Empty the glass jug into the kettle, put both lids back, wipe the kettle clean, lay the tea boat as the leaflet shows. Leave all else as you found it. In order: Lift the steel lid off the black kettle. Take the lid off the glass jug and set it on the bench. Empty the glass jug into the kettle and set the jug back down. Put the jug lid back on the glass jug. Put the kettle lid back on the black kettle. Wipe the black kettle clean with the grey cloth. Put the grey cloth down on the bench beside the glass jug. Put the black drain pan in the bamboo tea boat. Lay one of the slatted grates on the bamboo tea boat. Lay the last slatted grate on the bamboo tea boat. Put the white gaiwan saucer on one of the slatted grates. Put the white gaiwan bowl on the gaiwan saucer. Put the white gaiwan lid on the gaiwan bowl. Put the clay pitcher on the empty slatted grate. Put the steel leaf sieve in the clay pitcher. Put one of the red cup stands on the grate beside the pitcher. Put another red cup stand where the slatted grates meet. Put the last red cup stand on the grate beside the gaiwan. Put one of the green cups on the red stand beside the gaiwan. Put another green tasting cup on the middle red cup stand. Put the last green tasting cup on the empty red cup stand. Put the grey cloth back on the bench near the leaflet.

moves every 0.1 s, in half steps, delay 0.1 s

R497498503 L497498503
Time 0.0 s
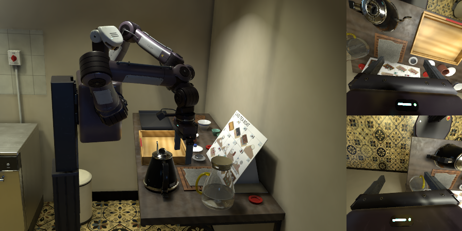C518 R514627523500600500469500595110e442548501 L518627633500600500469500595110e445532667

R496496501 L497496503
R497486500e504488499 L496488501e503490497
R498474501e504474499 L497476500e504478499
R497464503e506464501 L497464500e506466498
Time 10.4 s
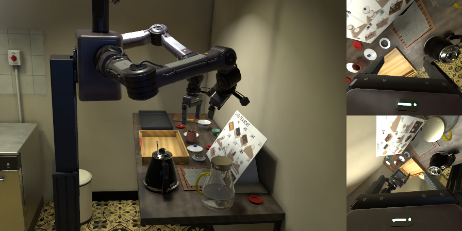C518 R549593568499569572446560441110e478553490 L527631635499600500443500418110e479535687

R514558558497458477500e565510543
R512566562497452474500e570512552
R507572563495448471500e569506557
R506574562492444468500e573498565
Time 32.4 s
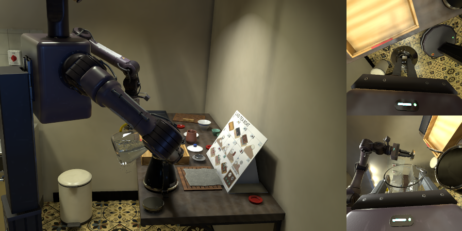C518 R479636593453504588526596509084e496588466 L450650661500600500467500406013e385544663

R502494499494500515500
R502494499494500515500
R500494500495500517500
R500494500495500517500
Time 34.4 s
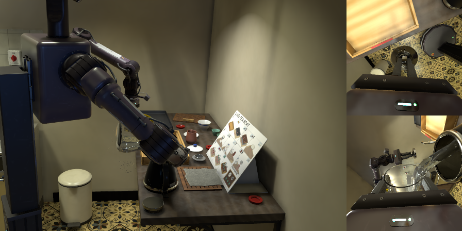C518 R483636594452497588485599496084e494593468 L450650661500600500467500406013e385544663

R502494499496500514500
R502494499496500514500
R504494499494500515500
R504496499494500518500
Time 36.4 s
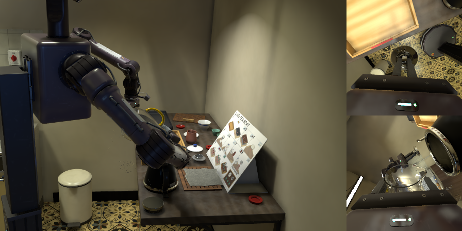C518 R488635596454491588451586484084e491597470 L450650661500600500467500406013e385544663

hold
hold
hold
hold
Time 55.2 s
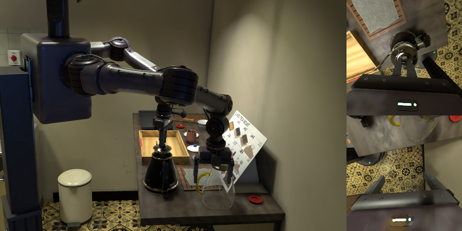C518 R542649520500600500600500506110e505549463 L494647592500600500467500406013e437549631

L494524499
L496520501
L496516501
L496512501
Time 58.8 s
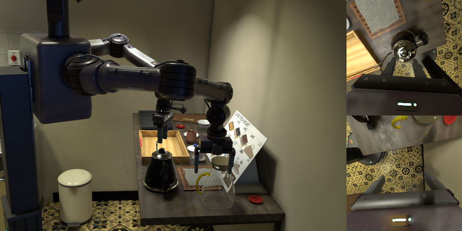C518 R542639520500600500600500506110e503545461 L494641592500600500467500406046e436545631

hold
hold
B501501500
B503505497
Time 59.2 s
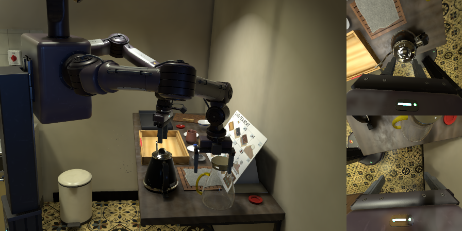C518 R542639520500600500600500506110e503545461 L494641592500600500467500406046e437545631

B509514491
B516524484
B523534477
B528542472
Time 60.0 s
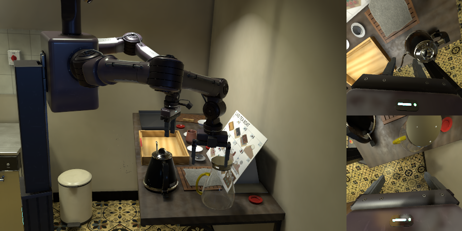C518 R540639536500600500600500492110e496545480 L503642614500600500455500411046e449545657

B532547468
B528542472
B524534477
B518526483
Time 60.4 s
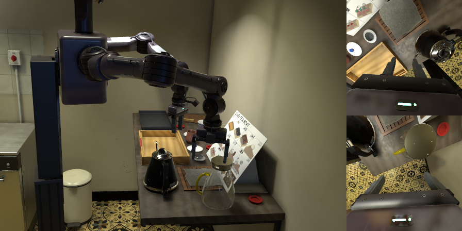C518 R541639545500600500599500483110e490545495 L511642627500600500446500416046e462545675

B510516489
hold
hold
hold
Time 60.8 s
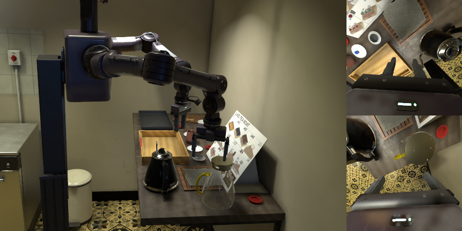C518 R541639548500600500598500480110e489545500 L513642631500600500444500417046e467545682

hold
hold
hold
hold
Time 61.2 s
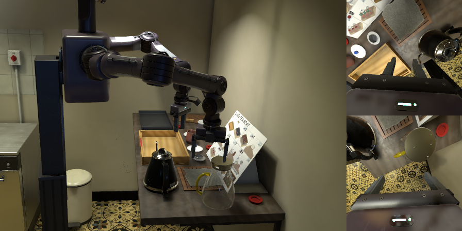C518 R541639547500600500598500480110e489545500 L513641629500600500444500417046e467545681

hold
hold
hold
R499492550500506500460 L484490541
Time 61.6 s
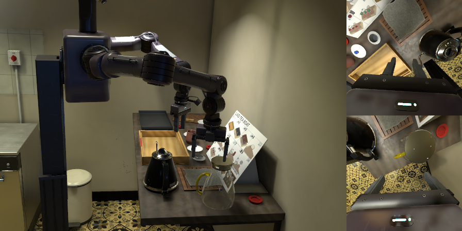C518 R541639547500600500598500480110e489545500 L513641630500600500444500417046e467545682

R501488604500512500460 L471484585
R501496630499514498460 L464482606
R501512625499514498500 L463482604
R499532614500512500460 L465480594
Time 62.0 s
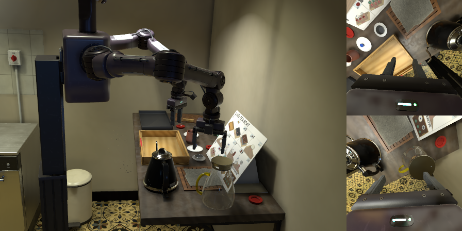C518 R542639568500600500596499472099e497544511 L508638647500600500444500417046e461542695

R499548601502512499469 L466480589
R500560592502512499500 L465480587
R501568591502512499500e526536602 L467482583
R502576588502510499500e519548603 L479488553
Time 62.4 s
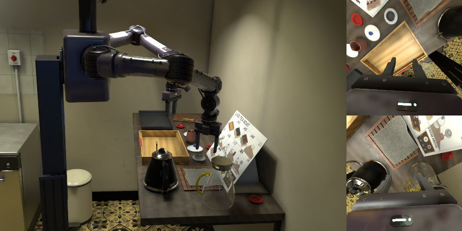C518 R543650591500600500593500463063e506550531 L501634667500600500444500417046e448539710

R501582584502510499500e508558599
R500588577500510500500 L498500501e506498495
R501582566500508500500 Le508496494
R500548538
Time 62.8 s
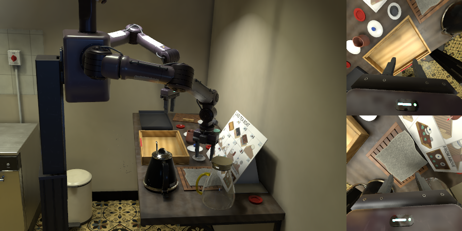C518 R543669610499600499590501456060e508562553 L499633672500600500444500417046e444538714

R498514510
R499498496
hold
hold
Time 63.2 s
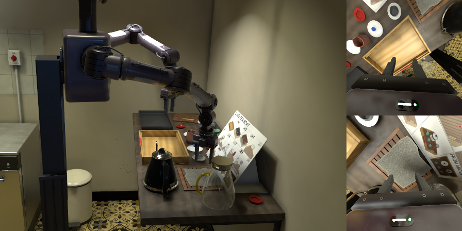C518 R544673613500600500589500455060e506566560 L499633672500600500444500417046e444538714

hold
hold
R497500497 L499500498
R498500494 L500500497
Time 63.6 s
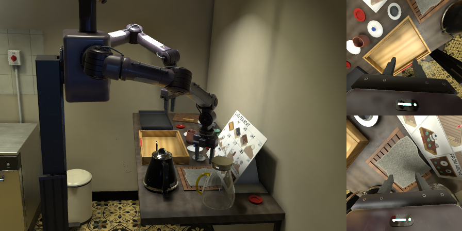C518 R544673613500600500589500455060e506566560 L499634672500600500444500417046e444538713

hold
R499498496 L497498497
hold
hold
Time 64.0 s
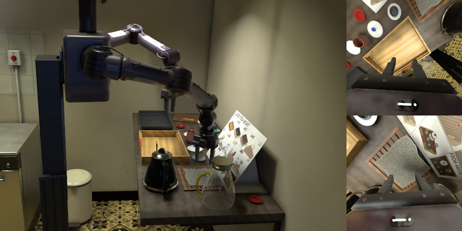C518 R544674612500600500589500455060e506566560 L500634672500600500444500417046e444538713

R496534501502502499500
R494570502
R494578499
R497566500
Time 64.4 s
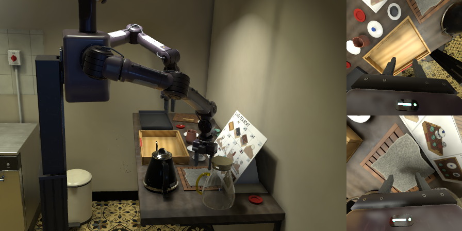C518 R544684613500600500589500454060e505571563 L500634672500600500444500417046e444538713

R497548500
R497528500
R497516497
R496512495
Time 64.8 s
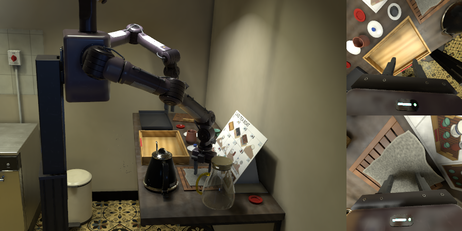C518 R544693613500600500589500454060e501579569 L500634672500600500444500417046e444538713

hold
hold
R495504497500500500490
R495504497500500500490
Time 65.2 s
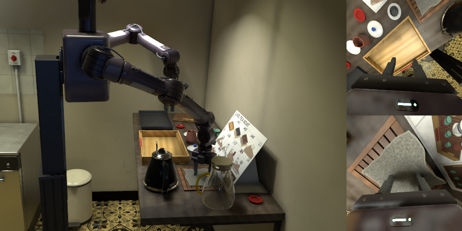C518 R544694613500600501589500454060e500580570 L499634672500600500444500417046e444538713

R495504497500500500490
hold
hold
R495504497500500500490
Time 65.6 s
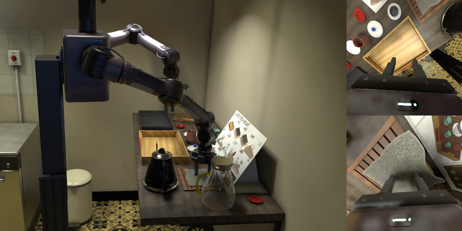C518 R544694613500600501589500454051e500580570 L499634672500600500444500417046e444538713

R496504495500500500490
R496504495500500500490
R495504497499500498490
R495504497500500500490
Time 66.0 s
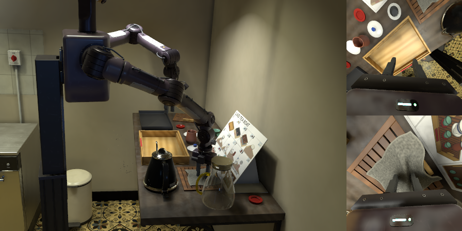C518 R544694613501600501589500454031e500580570 L499634672500600500444500417046e444538713

R495504497500500500490
R496504495500500500490
R495504497500500500490
R495504497500500500493
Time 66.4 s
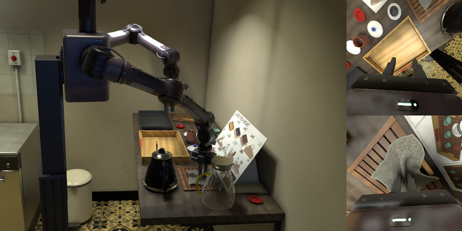C518 R544694613501600501589500454012e500580570 L499634672500600500444500417046e444538713

R493504495500500500494
hold
hold
hold
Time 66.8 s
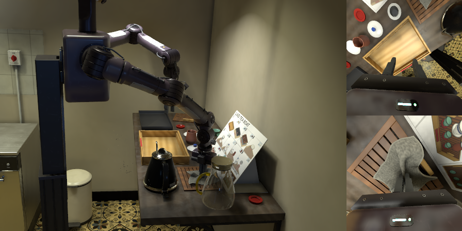C518 R544694613501600501589499454005e500580570 L499634672500600500444500417046e444538713

hold
hold
hold
hold
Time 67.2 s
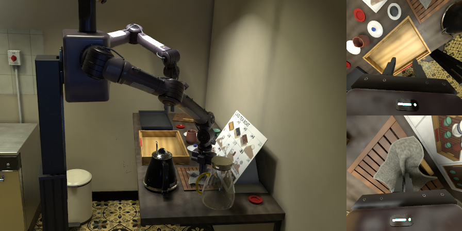C518 R544694613501600501589499454005e500580570 L499634672500600500444500417046e444538713

hold
hold
hold
hold
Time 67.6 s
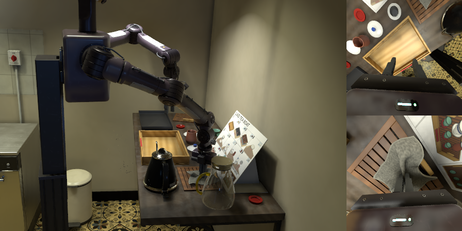C518 R544694613501600501589499454005e500580570 L499634672500600500444500417046e444538713

hold
hold
hold
hold
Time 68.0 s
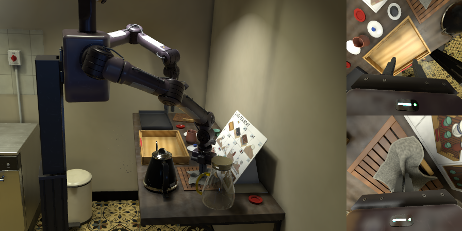C518 R544694613501600501589499454005e500580570 L499634672500600500444500417046e444538713

hold
hold
hold
hold
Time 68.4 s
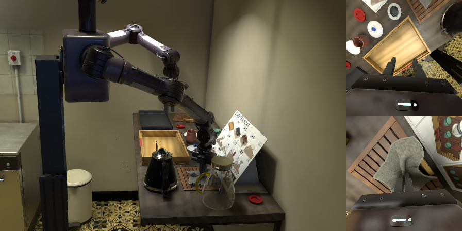C518 R544694613501600501589499454005e500580570 L499634672500600500444500417046e444538713

hold
hold
hold
hold
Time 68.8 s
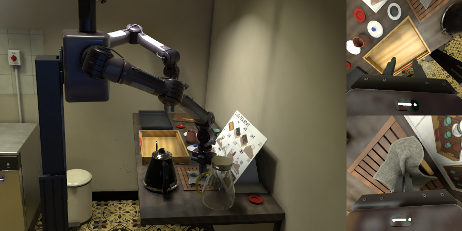C518 R544694613501600501589499454005e500580570 L499634672500600500444500417046e444538713

hold
hold
hold
hold
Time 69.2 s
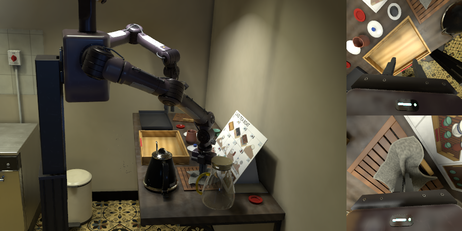C518 R544694613501600501589499454005e500580570 L499634672500600500444500417046e444538713

hold
hold
hold
hold
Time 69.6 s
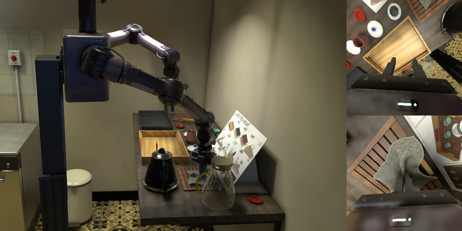C518 R544694613501600501589499454005e500580570 L499634672500600500444500417046e444538713

hold
hold
hold
hold
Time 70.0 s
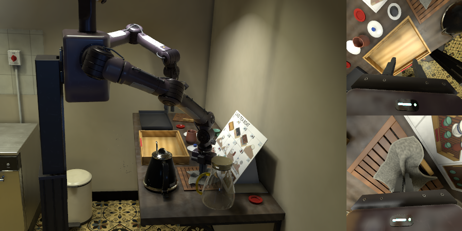C518 R544694613501600501589499454005e500580570 L499634672500600500444500417046e444538713

hold
hold
R493486495
R495466494
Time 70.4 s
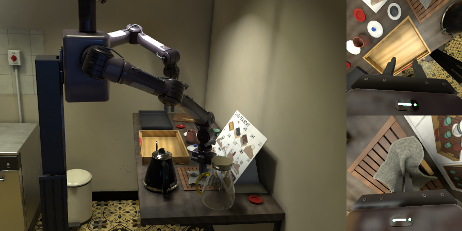C518 R544694613501600501589499454005e500580570 L499634672500600500444500417046e444538713

R498440494
R496420495
R495402497
R495392497
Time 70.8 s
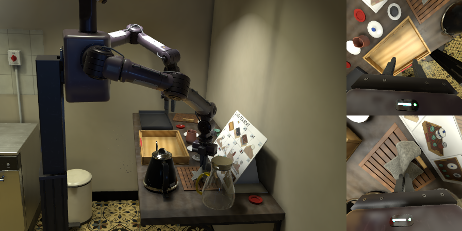C518 R544680613501600501589499454005e505572562 L500634672500600500444500417046e444538713

R496396498
R497406500
R497410500
R497408497
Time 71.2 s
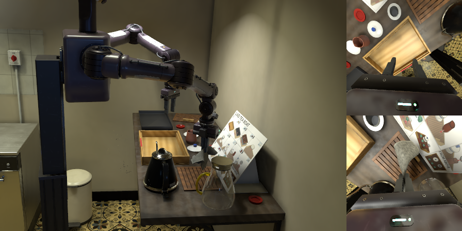C518 R544658613501600501589499454005e508559554 L500634672500600500444500417046e444538713

R496408498e501444494
R496408498e497432503
R496408498e493428508
R497416500e492438509
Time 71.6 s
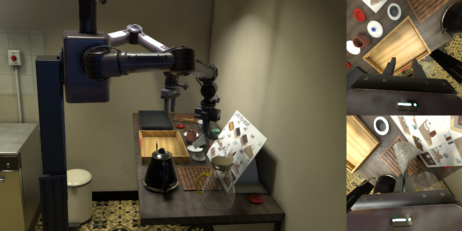C518 R543638612501600501589499454005e508546551 L500634672500600500444500417046e444538713

R497450500e493462511
R499482498e498490510
hold
hold
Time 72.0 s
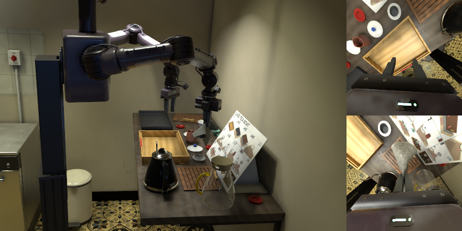C518 R543628613501600501589500454005e507536551 L499634672500600500444500417046e444538713

hold
hold
hold
B493501496
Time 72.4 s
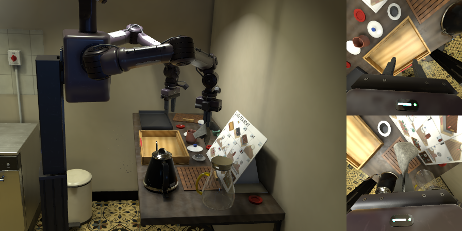C518 R544629613501600500589500454005e507537551 L500634672500600500444500417046e444538713

B480503488
B465505479
B454507472
B446508468
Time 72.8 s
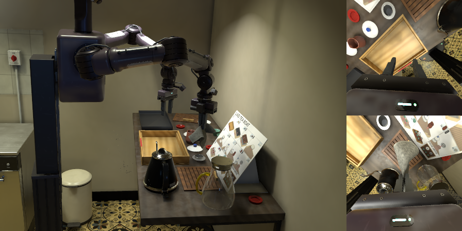C518 R535629605500600500587500450005e497536545 L494634666499600500440499420046e440538710

R489496496 B443508466
B445508467
B452507471
B463506477
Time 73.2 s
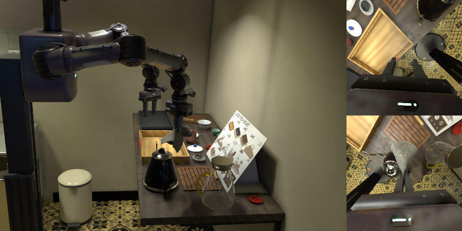C518 R508628586501600501581499442004e467537532 L473633651500600500433500426046e427538701

B477504485
B491501494
hold
hold
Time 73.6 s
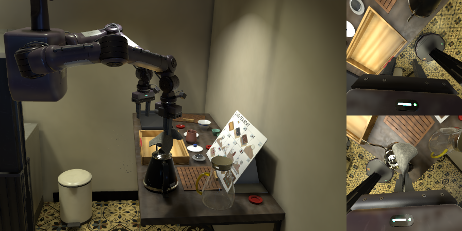C518 R499629581501600500579499439004e452537528 L467634647500600500430500429046e421538697

hold
hold
hold
hold
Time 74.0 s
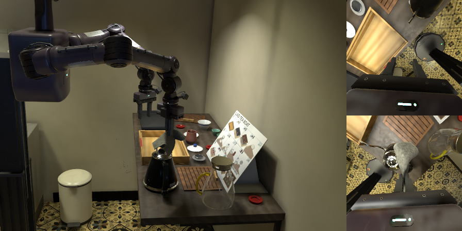C518 R501629581501600500579500439004e453537527 L468634647500600500430500429046e421538698

hold
hold
hold
hold
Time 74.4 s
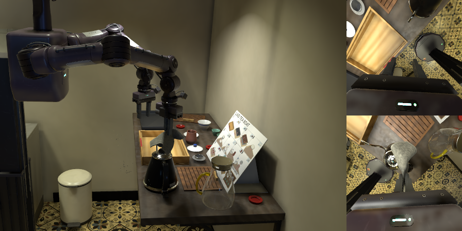C518 R500629581501600500579500439004e453537527 L468634647500600500430500429046e421538698

hold
hold
hold
hold
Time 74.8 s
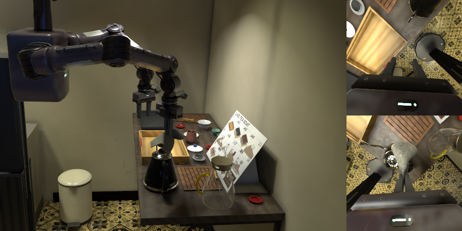C518 R500629581501600500579500439004e453537527 L468634647500600500430500429046e421538698

hold
hold
hold
hold
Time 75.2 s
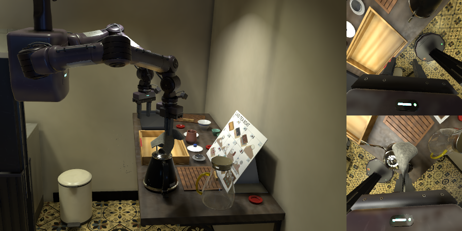C518 R500629581501600500579500439004e453537527 L468634647500600500430500429046e421538698

hold
R470512491509506485500 L491498528
R443528484517512473500e478532392 L487498554
R430536479523516468500e466548381 L481496566
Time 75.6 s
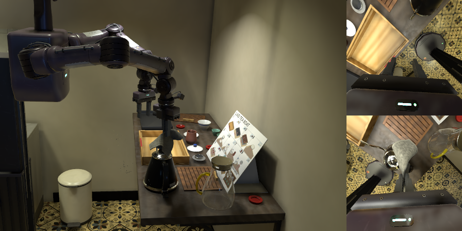C518 R496631580508600504577497437004e452537522 L467634651500600500430500429046e420538699

R427542479527518463500e455550390 L479496573
R423552480528516465500e446556397 L483498565
R425558483529514466500e440558410 L492500535
R435560486527514470500
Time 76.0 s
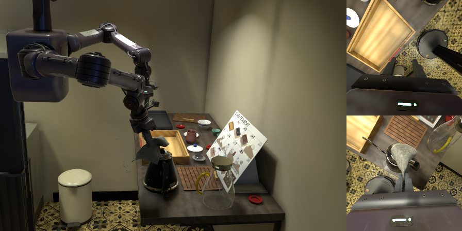C518 R480641576535591521567491426004e442548496 L464633665500600500430500429046e410538708

R445556485524512476500e437562438
R452550485521510478500e433562446
R453550486518508481500e438560458
R454550488519506482500e449558474
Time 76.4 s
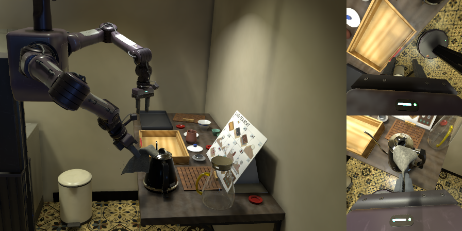C518 R469654573553579531558493419004e427561482 L464633665500600500430500429046e410538708

R458550490519506482500e462558487
R457558488519506479500e473570504 L497498503
R453568486522506477500e483582521
R456572487519506479500e488582530
